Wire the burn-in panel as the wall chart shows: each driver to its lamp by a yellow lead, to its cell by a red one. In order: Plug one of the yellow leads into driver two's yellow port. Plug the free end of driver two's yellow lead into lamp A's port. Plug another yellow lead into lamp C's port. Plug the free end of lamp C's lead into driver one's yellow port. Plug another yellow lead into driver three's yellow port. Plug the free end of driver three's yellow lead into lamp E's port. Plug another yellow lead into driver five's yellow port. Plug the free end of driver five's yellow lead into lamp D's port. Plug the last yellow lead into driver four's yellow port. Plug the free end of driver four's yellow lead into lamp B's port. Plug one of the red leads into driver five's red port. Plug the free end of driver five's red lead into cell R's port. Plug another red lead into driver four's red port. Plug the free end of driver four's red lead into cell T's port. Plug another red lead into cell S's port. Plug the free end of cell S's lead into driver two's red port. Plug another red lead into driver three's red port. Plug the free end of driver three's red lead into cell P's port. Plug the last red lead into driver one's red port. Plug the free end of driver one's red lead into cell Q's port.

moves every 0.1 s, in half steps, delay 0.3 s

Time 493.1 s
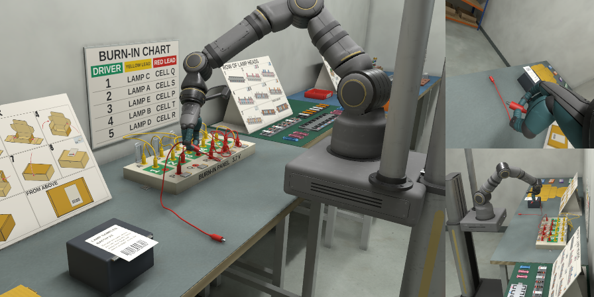C519 R482587502504600499470500405000t515532590i515552591m505537553e552501539

R464500574518524539500
R462500574520522539500
R462500574522522537500
R461502572524522537500
R461506572524524535500
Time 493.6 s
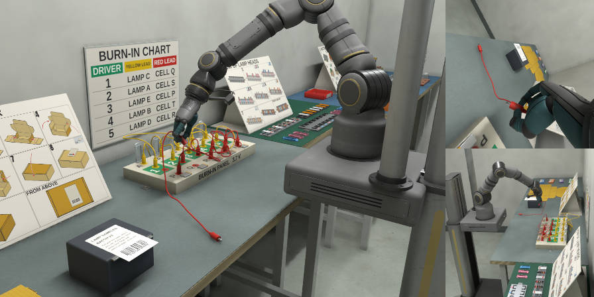C519 R473587518476596512454499411000t515532590i515552591m505537553e560499543

R463514568524524535500
R467532560526524535500
R472550549528524535500e487572565
R482568533528522533500
R487578521527522529500
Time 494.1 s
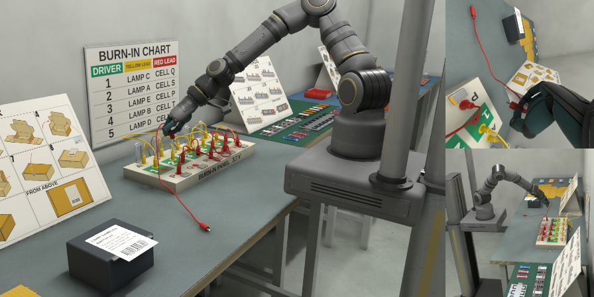C519 R464587534455583533440499420000t515532590i515552591m505537553e563502550

R496576508521518523500
R498564500517512517500
R502546498
R500530500
R500516500
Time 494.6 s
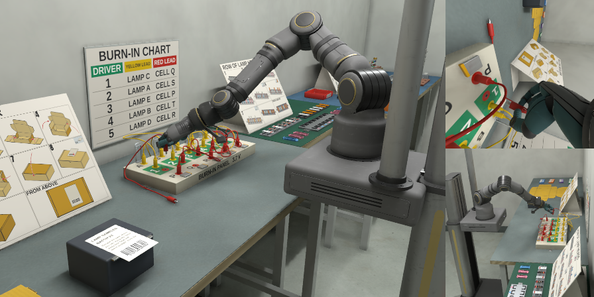C519 R459600542446563556427499431000t515532590i515551591m505537553e558519562

R500506500
hold
hold
hold
R500502500
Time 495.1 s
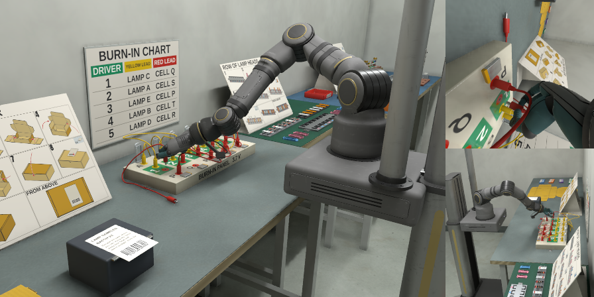C519 R459607542445559559426498433000t515532590i515551591m505537553e555526563

R500506500
R500512500
R500514500e496516504
R500516500e496516504
R500516500e496516504
R500514502e496514502
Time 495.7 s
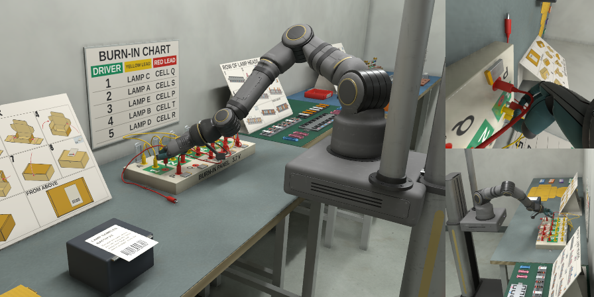C519 R459608542445559559426498433000t515532590i515551591m505537553e555527563

R500512502500502498500e496512502
R500510502e498508502
R502508500
R502508500500500500500
R504508498
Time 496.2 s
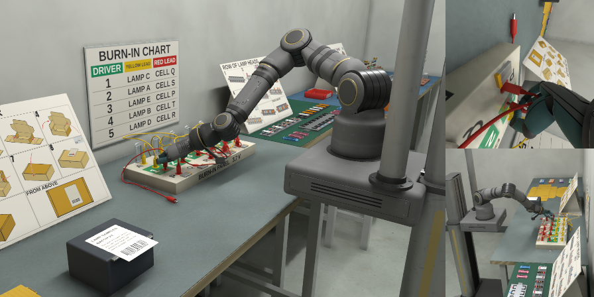C519 R459611542445559559426498433000t515532590i515552591m505537553e554530564

hold
R502508500
hold
hold
R502506502
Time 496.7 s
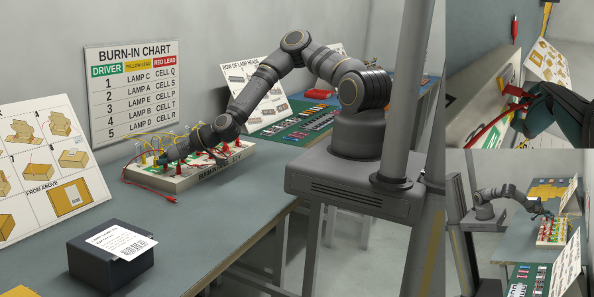C519 R460612542445559559426498433000t514532589i515552591m505537553e554530564

Rt503514492i503486492
R502508502t504517489i504483489
R500510504t504518489i504482489
R500512504
R500512504
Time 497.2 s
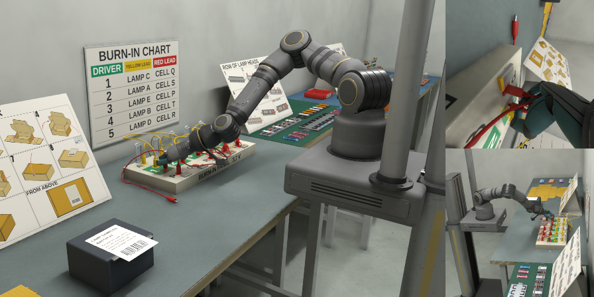C519 R460612542445559559426498433000t514532589i515552591m505537553e554531564

R502514504
R502514502
R502514502
hold
hold
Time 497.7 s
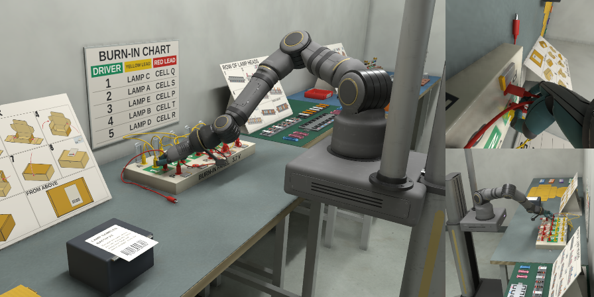C519 R459612542445559559426498433000t514532589i515552591m505537553e553531564

hold
hold
R502502502
R502500500
R502496500
hold
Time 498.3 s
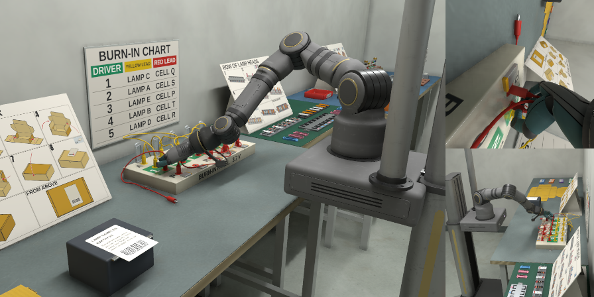C519 R459613542445559559426498433000t514532589i515552591m505537553e553532565

R502496500
Rt503517490i504483490
Rt502514492i503486492
Rt502516490i503484490
Rt502514491i503485492
Rt502513492i503486492
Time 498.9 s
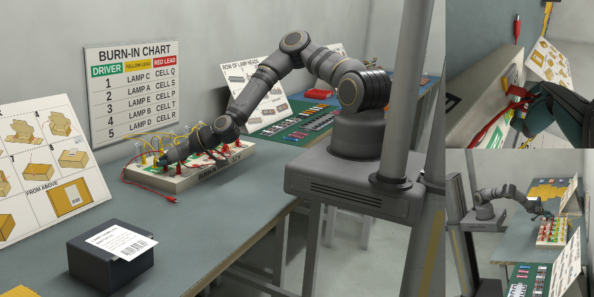C519 R460613542445559559426499433000t515532590i515552591m505537553e553531564

R502498500t502515491i503484491
R502496500t502513492i503486492
Rt501511494i502488494
Rt502513492i503486492
Rt502515490i504484491
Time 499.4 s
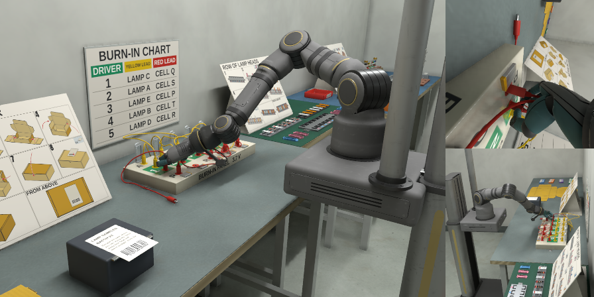C519 R460612542445559559426499433000t515532590i515552591m505537553e553531564

Rt502517488i504483489
Rt502519487i504481488
Rt502518487
Rt501512492i503486492m500500502
Rt500501498i501496497m500499506
Rt499491500i500504500m500499507
Rt499490500i499505500m500500505
Rt499490500i499506500m500500505
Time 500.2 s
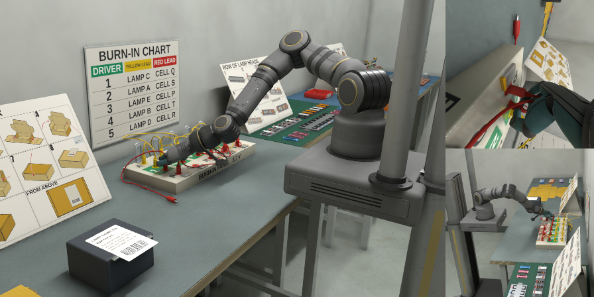C519 R460612542445559560426499433000t515532590i515552592m505537554e553531564

Ri499503500
R500500500t500499500i500501500
R500498500i500499500
R502492498
R506482496
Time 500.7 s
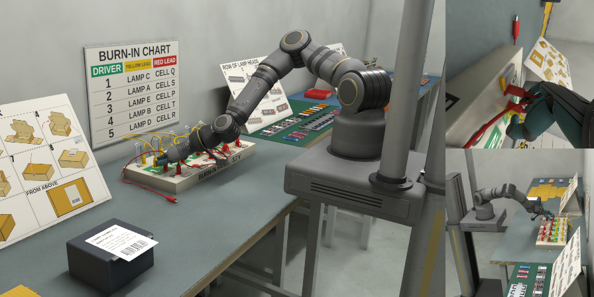C519 R460612542445559559426499433014t514521590i514557591m505536562e553530564

R509464490
R513446485
R515428483e523438483
R515420483e527432479
R513428481498500496500e527434477
R509440480492498492500
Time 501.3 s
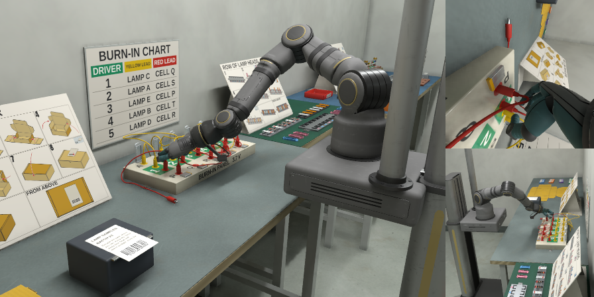C519 R461607540445559559426499433012t514522590i514556591m505536563e555525563

R505462474483498485500
R504478468477496479500
R504488460473496473500
R506494456468494470500
R506494454468496470500
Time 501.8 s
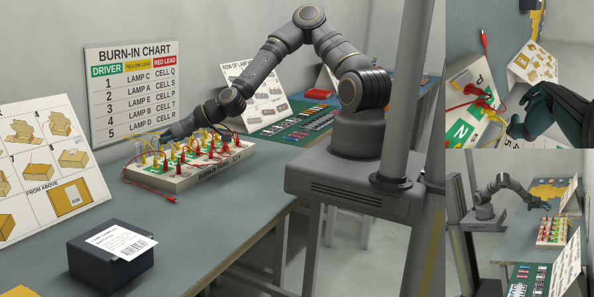C519 R464593536447563557426499433012t514522590i514556591m505536563e560512558

R506496454468496470500
R506496452468496470500
R506496452468494470500
R504494452468494470500
R504498454468494470500
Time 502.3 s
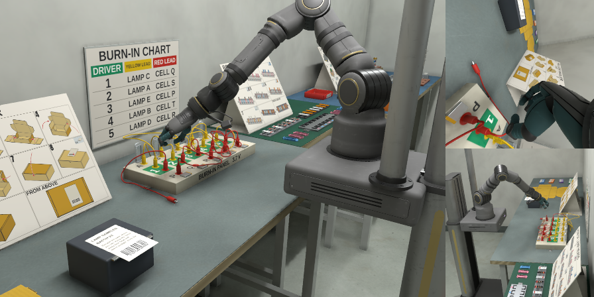C519 R465593526462583539428500430012t514522590i514556591m505536563e558502546

R504512454468496468500
R506534456470496467500
R506560458470494465500e443542491
R506578462470494467500
R503588470470494467500
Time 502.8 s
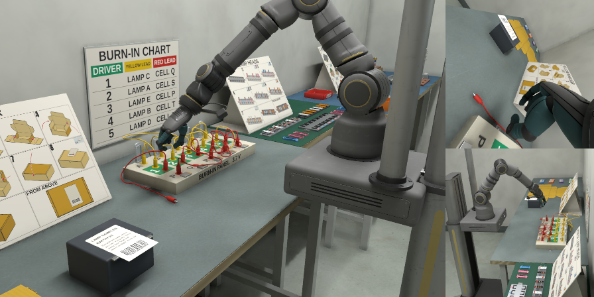C519 R467593514481597517431499428012t514522590i514556591m505536563e552497530

R501586478474496469500
R499574488479496477500
R500556494485498485500
R500540500492498492500
R502532502
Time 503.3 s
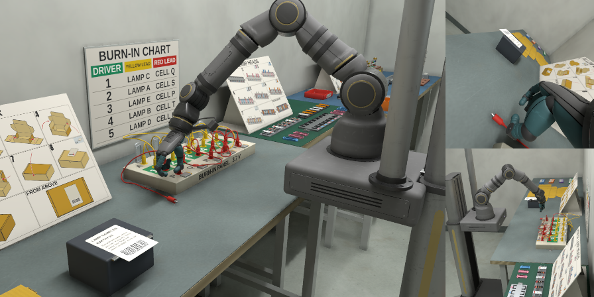C519 R468609506506600495434500425012t514522590i514556591m505536563e539509530

R502532502
R502532502
R500532500
R500528500
R500524500
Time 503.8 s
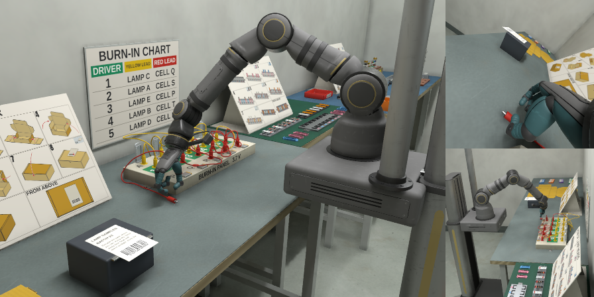C519 R468619505513598489435500424012t514522590i514556591m505536563e533518532

R500518502
R498512500
R498508498
R492502492
R489500487
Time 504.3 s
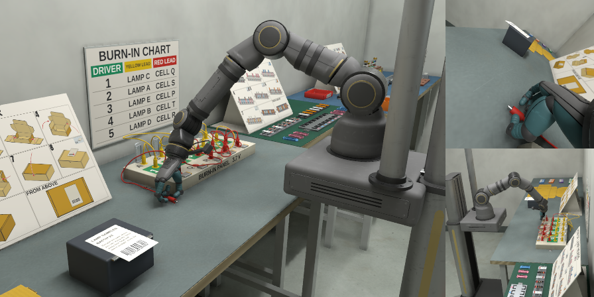C519 R468625505513598489435500424012t514522590i514556591m505536563e531523533

R485498481
R483500481
R483500481
R485498485
R489492489
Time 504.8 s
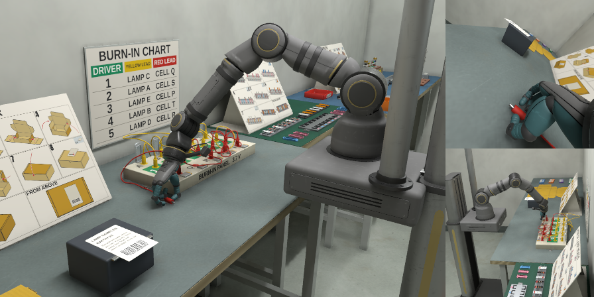C519 R467626503513599489435500424012t514522590i514556591m505536563e530524532

R494486494498502498500
R496474500494502490500
R496464508487502483500
R495458514481500475500
R493458518476500469500
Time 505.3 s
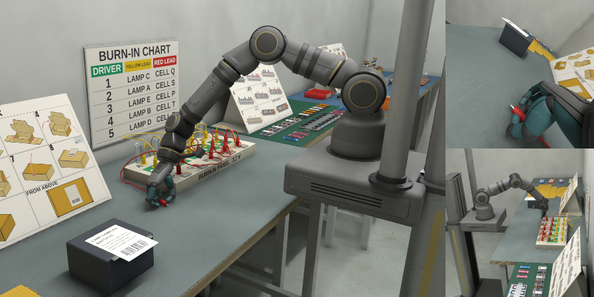C519 R463625499513598489435500424012t514522590i514556591m505536563e529525529

R493466522476500467500
R493476522476500465500
R493488524476500467500
R493496522476502467500
R495500518481502475500
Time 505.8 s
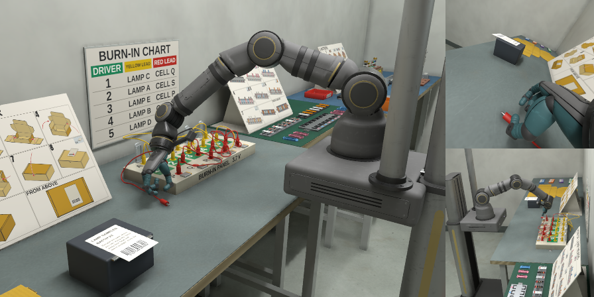C519 R463617501530592476434502425012t514522590i514556591m505536563e527529529

R499502514487502483500
R500500508494500490500
hold
hold
hold
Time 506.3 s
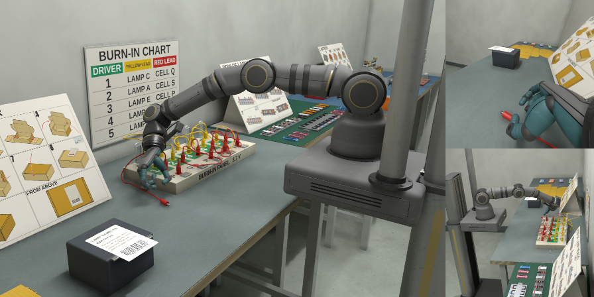C519 R462615505549579463434505425012t514522590i514556591m505536563e524546530

hold
R506506494498506502500
R511514487498514502500
R517524483500518500500
R515528483500518500500
R511530487500512500500
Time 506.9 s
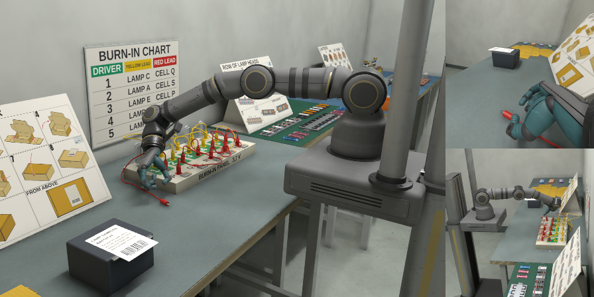C519 R462616505550578462434505425012t514522590i514556591m505536563e524548530

R508528494500508502500
R506526498
R504524500
R500518500
R500512500
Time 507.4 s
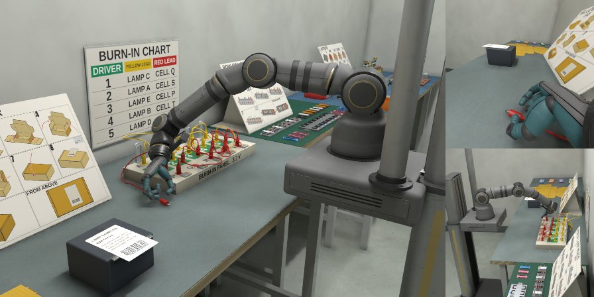C519 R464621502545578456426504432012t514522590i514556591m505536563e525542532

hold
hold
hold
Rt500502500i500498500
R500498502t500504500i500495500
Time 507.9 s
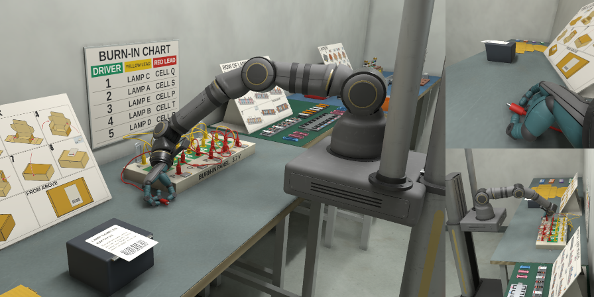C519 R465625501544578456426504433012t514522590i514556591m505536562e525545532

Rt500504500
Rt500504500i500495500
Ri500495500
Ri501495500
Rt500499500i500499500
R502498500t500505497i501494496m500500499
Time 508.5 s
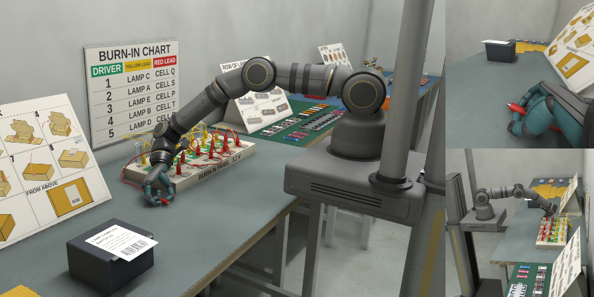C519 R465625501544578456426504433005t515526590i515551592m505536562e525545532

Rt502513493i503488492m500500497
Rt503519489i504483488
R500494502i503485490m500500497
R500488502t503519489i504483489m500500497
R500478502
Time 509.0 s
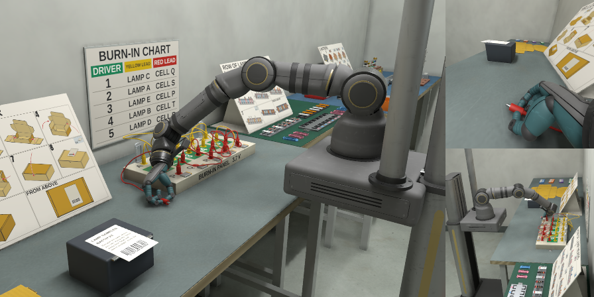C519 R465625501544578456426504433002t515528589i515548590m505536561e525545532

R502470500m500500497
R502462500
R502458502
R500460502m500500498e504470496
R502466502e502474492
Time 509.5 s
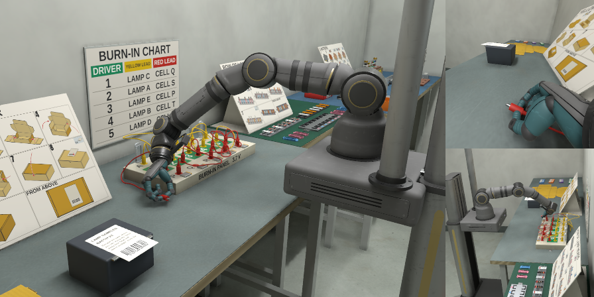C519 R465622501544578456426504433002t515528590i515548591m506536556e525542532

R500476500
R500482502m500501498
hold
hold
hold
